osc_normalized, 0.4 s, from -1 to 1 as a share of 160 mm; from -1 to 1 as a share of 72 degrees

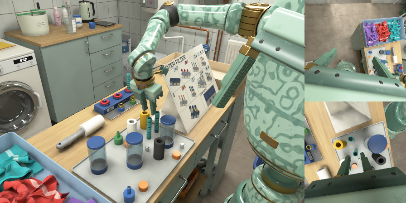R 378 -330 146, -19 -10 -98, -44 90 -1, 32. L 466 177 443, 41 -7 -91, 13 -98 13, 110. Base. Camera 670 315 598, -37 -78 -51, -91 41 3

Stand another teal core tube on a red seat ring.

[0.001, -0.007, -0.272, 0.000, 0.000, 0.000, 0.42, 0.000, 0.000, 0.000, 0.000, 0.000, 0.000, -1.00, 0.000, 0.000, 0.000]
